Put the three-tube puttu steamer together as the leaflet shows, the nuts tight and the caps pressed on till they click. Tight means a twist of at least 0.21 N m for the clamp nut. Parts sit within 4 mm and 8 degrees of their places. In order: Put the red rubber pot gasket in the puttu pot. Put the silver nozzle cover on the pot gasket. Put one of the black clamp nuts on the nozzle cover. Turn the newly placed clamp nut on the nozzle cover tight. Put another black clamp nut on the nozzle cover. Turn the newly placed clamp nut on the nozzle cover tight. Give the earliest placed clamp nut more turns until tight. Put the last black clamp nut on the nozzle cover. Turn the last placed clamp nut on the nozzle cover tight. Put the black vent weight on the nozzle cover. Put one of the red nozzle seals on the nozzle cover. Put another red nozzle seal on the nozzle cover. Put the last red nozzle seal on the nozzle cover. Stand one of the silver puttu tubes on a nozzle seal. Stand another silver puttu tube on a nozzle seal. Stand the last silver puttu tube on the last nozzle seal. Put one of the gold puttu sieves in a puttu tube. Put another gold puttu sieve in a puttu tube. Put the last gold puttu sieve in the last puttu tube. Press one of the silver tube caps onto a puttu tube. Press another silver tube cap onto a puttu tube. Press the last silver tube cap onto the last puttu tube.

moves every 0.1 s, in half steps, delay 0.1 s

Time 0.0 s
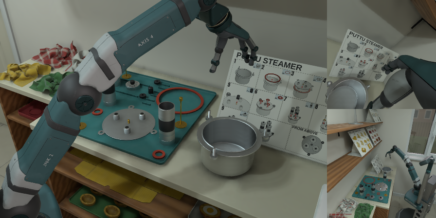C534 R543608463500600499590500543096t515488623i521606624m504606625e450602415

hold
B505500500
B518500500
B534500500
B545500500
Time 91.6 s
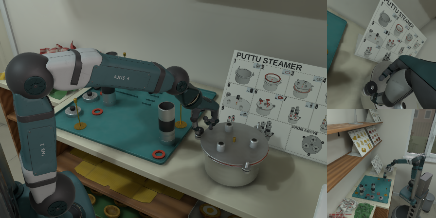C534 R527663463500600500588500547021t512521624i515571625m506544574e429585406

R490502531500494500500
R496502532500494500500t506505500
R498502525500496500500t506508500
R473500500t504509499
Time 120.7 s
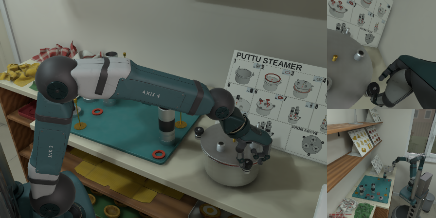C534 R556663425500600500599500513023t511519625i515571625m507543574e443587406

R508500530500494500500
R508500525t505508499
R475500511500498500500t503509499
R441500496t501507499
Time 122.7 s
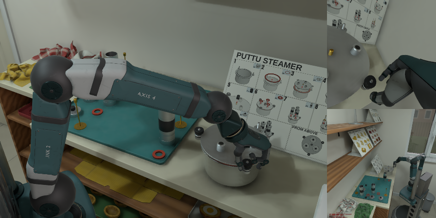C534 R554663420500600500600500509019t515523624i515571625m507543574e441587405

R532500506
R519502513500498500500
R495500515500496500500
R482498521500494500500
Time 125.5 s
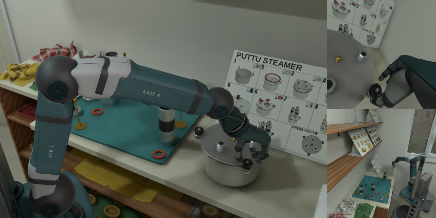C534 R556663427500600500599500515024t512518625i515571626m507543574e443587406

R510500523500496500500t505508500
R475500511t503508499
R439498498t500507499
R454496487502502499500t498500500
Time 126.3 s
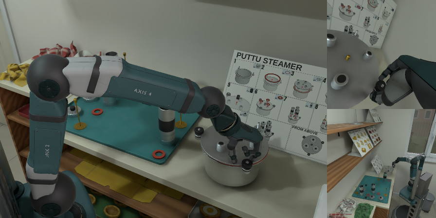C534 R551663427500600500599500515019t516523624i515571626m507543574e439586406

R498500467500506500500
R492500470500506500500i500496499
R493500474500506500500i500495499
R528500489i500496499
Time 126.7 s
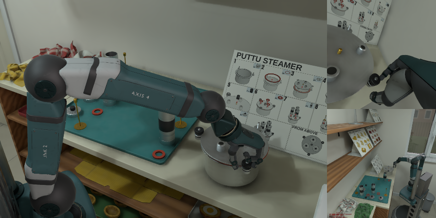C534 R550663421500600500599500510020t515523624i515572626m507543574e438586405

R561502502
R547504512500498500500i500501500
R506502516500496500500
R483498523499494498500
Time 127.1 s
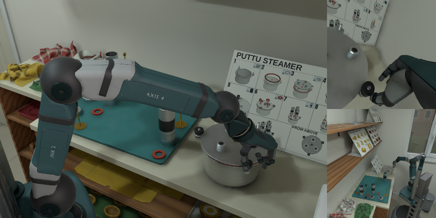C534 R559663421499600500600501510020t514521624i515570625m507543574e445588406

R487500527500494500500t503502500
R495500528500494500500t504503500
R501500531502494499500t506504500
R508500530502496499500t507506500
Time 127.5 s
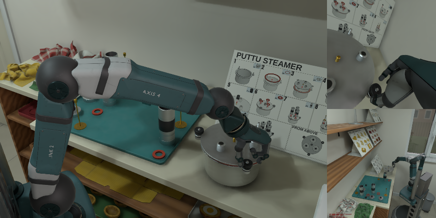C534 R556663426499600500599501514024t511518624i515571625m507543574e444587406

R508500525500496500500t505508499
R474498510t503509499
R441498496t500504499
R454496487502502499500t498499500
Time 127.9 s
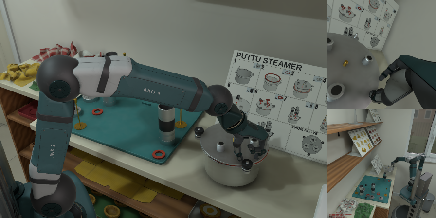C534 R555663430499600500598501517018t518524624i515571625m507543574e443587407

R494500484500504500500t497497500
R517504480498506501500
R513500473500506500500
R504498468500506500500
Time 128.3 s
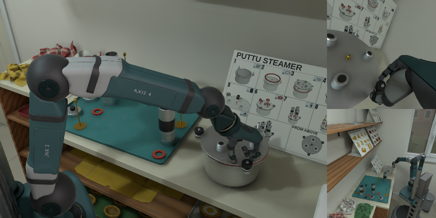C534 R551663427500600500599500515019t516523624i516571625m507543574e439586406

R499500466500506500500i499498500
R492502470500506500500
R490500474500506500500i500495500
R509500486
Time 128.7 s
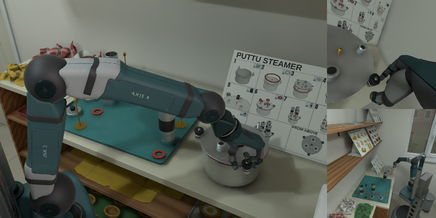C534 R551663421500600500599500511020t515523624i515573625m507543574e438586405

R529502496
R525502502i500501500
Ri500501500
R500498500500500500500
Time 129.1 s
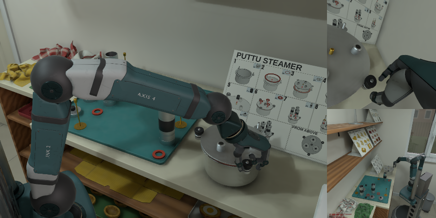C534 R554663420500600500600500509019t515523624i515571626m507543574e441587405

hold
hold
R518500503
R534498505
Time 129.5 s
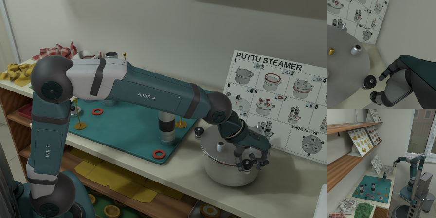C534 R554663420500600500600500509019t515523624i515571626m507543574e441587405

R522500510500498500500
R495500515500496500500
R483498523500494500500
R487500527500494500500t503501501
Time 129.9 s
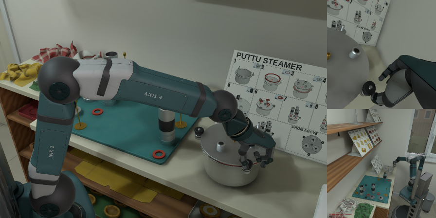C534 R557663422500600500599500511020t512522624i515571626m507543574e445587406

R495500531500494500500t504502501
R501500531500494500500t506504501
R508500530t507506500
R508500525502496499500t505508499
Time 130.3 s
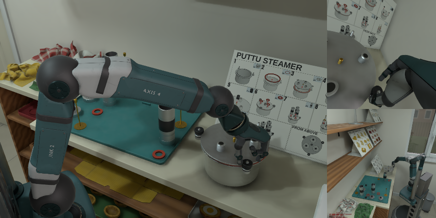C534 R556663428500600499599501516024t514518625i515571626m507543574e444587407

R474500510t503508499
R439500495t500504499
R454496487500502500500t498499500
R494500484t497498500
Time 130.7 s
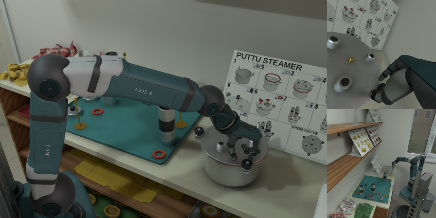C534 R551663430500600500599500517017t518525624i515571626m507543574e439586406

R517504480500506503500t498498500
R513500473500506500500
R505498466500506500500
R499500466500508500500
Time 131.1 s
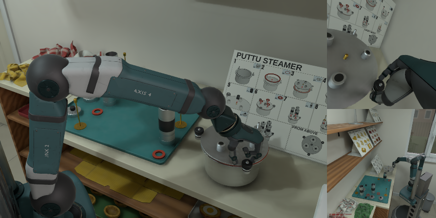C534 R551663425500600500599500514020t516523624i515574626m507543574e439586406

R492500470
R490500474500506500500i500495499
R508500485
R529502496
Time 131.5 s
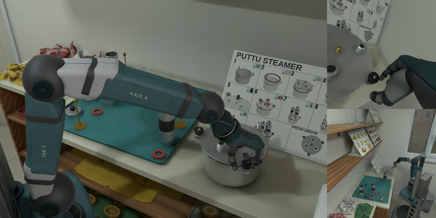C534 R550663420500600500600500509019t516523624i515571625m507543574e437586405

R527502500i500501500
hold
R500498500
hold
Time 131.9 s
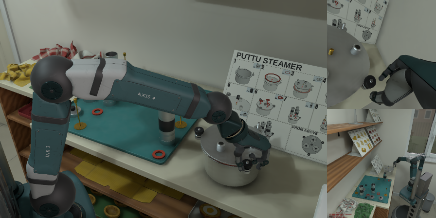C534 R554663420500600500600500509019t516523624i515571625m507543574e441587405

R504500502
R521500503
R534502505
R519502510500498500500
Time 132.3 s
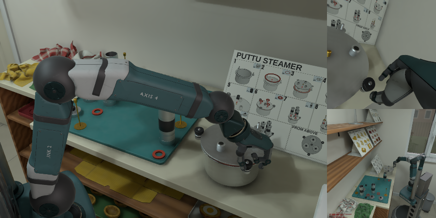C534 R557663420500600500600500509019t516523624i515571625m507543574e443587406

R495500515500496500500
R483498523500494500500t501500500
R487500527500494500500
R495500531500494500500t505501500
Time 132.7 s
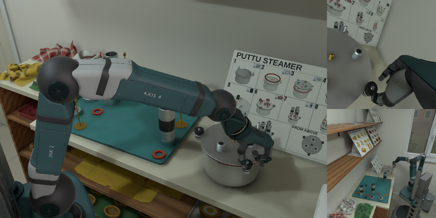C534 R557663423500600500599500512021t510521624i515571625m507543574e444587406

R501500531500494500500t507503500
R509500529502496499500t508506500
R508500525502496499500t506508499
R475500511t503509499
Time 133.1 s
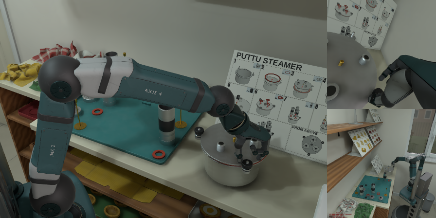C534 R556663429500600500599500516025t516517625i515571625m507543574e445587407

R441498496t501506499
R454496487500502500500t498500500
R493500483t497498500
R517502480498504501500
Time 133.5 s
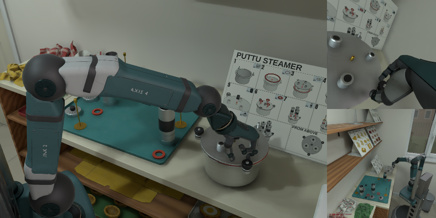C534 R549663428501600500599499517017t517525624i515571625m507543574e438586406

R513500473500506500500
R505498469500508500500
R498502467500508500500
R492502470500506500500i500497500
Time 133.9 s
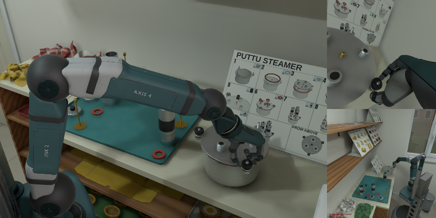C534 R552663424500600500599500513020t516523624i515573625m507543574e439586406

R489500475500504500500i500496500
R509498486
R530502498i500499500
R528502502i500501500
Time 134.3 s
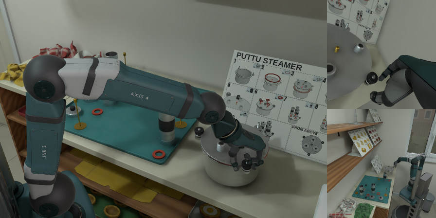C534 R552663420500600500600500510018t516523624i515570625m507543574e438586405

hold
R500498500500500500500
hold
R501502502
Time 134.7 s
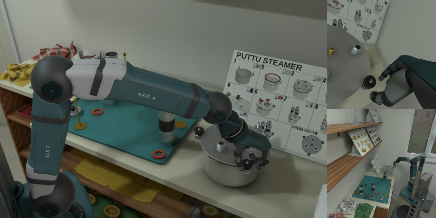C534 R554663420500600500600500510019t516523624i515571625m507543574e441587405

R498502510500498500500
R496504520500496500500
R497504524500496500500
R496504522500496500500
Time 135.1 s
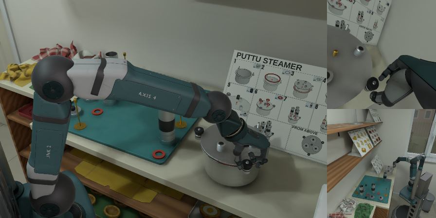C534 R554664422500600500599500512019t516523624i515571625m507543574e442587406

R496502514
hold
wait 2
Rt500503501i500495500
hold
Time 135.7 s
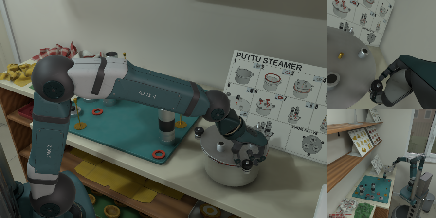C534 R554664425500600500599500513019t516523624i515571625m507543574e441587406

Rt500504500i500495500
Rt499505500i500495500
Rt499501500i500495500
Rt500504499i500496499
R500500500500500500500t501510497i502491497m500500497
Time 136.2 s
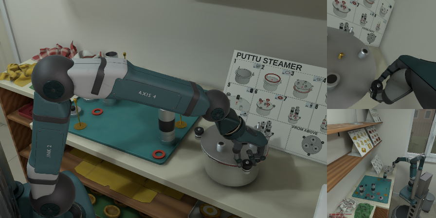C534 R554664425500600500599500513012t516527624i516565625m507543573e441587406

Rt501517495i502486495
Ri502485495m500500497
Ri502485495m500500497
Rt501516496m500500497
Rm500500497
Rm500500497
hold
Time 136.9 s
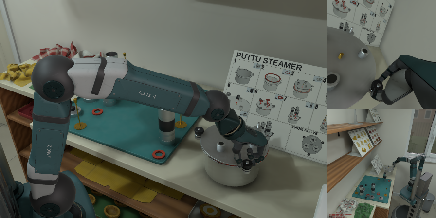C534 R554664425500600500599500513011t516527624i515564625m507544569e441587406

Rm500500497
hold
Rm500500497
hold
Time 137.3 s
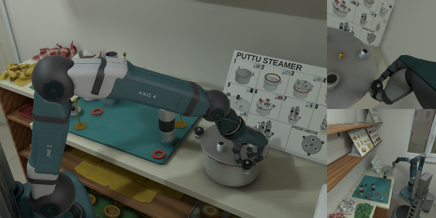C534 R554664425500600500599500513011t516527624i515564625m507544565e441587406

hold
Rm500501499
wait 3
Rt500509498i501492498m500500501
Rt500496500i500504500m500500502
Rt499495500i502505500m500499503
Rt493497500i507503500m500499503
Rt487502500i512498500
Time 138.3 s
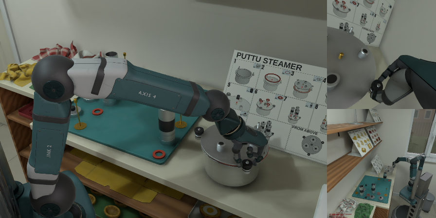C534 R554664425500600500599500513016t515525624i516567625m507544565e441587406

Rt485507500i514494500m500500502
Rt490508500i509492500
Rt499510500i501490499m500500502
Rt508514499i494486497
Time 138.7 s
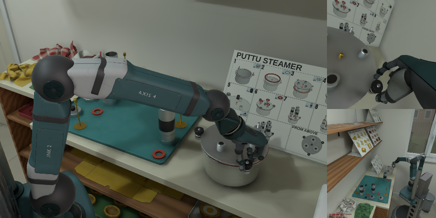C534 R554664425500600500599500513010t500529625i531563625m507544567e441587406

Rt512516498i491484495
Rt514510499i493488496
Rt514510498i494488495
Ri494488494
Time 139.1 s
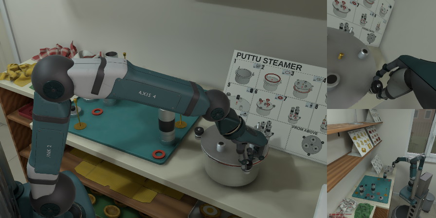C534 R554664425500600500599500513003t502533625i528559626m507544569e441587406

Rt514512497i493487494m500500501
Rt514513496i493487494
R500500500t515514495i494486494
Rt514516495i495485494
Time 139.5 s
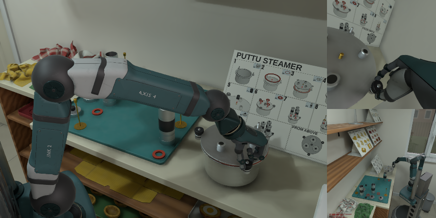C534 R554664425500600500599500513007t505530625i525561625m507544569e442587406

Rt513517495i496485494
hold
Rt505499500i497502500
Rt504496500i499505500
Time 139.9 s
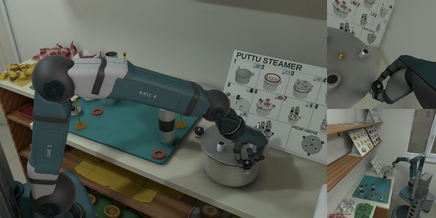C534 R554664425500600500599500513011t512527625i516563625m507544570e442587406

Rt503496500i500505500
Rt497498500i504503500
Rt490501500i510499500
Rt485505500i514495500
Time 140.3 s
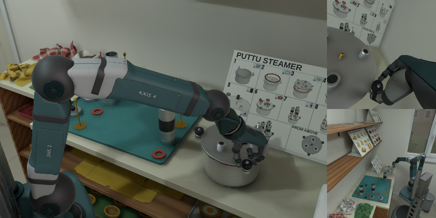C534 R554664425500600500599500513017t514524625i517568625m507544570e442587406

Rt487507500i512493500
Rt495509499i505492499
Rt506513499i497488498
Rt512516497i492484495
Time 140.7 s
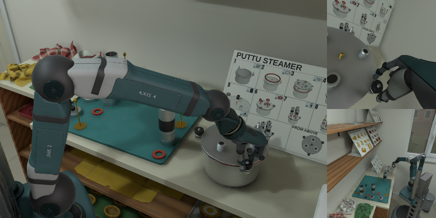C534 R554664425500600500599500513007t499530625i531561625m507544570e442587406

Rt514510499
Ri493488496
Rt514510498i493489495
Rt514511497i493488494
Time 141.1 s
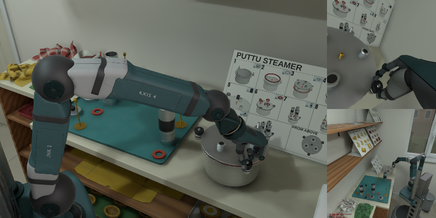C534 R554664425500600500599500513003t503533625i529558625m507544570e442587406

Rt515512496i493488494
Rt516513496i493488494
Rt516514496i494487495
Ri495486495
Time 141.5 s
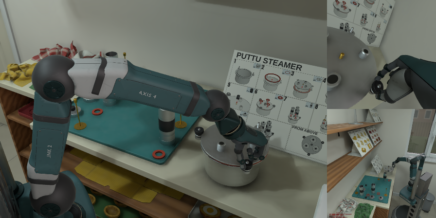C534 R554664425500600500599500513007t504530624i523561625m507544570e442587406

Rt515517495
Rt510499500i496502500
Rt508497500i497504500
Rt507496500i498506500
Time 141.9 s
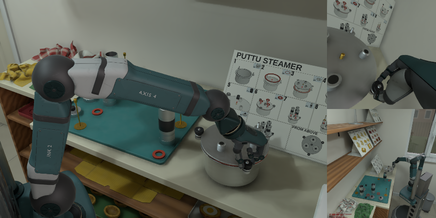C534 R554664425500600500599500514011t509527624i517563625m507544570e442587406

Rt501497500i502503500
Rt493500500i508501500
Rt486504500i513496500
Rt485507500i513493500
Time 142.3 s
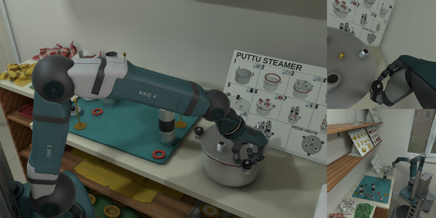C534 R554664425500600500599500513018t513523625i519568625m507544570e442587406

Rt492508500i508492499
Rt502511499i500490498
Rt510515498i493486496
Rt512516498i491485495
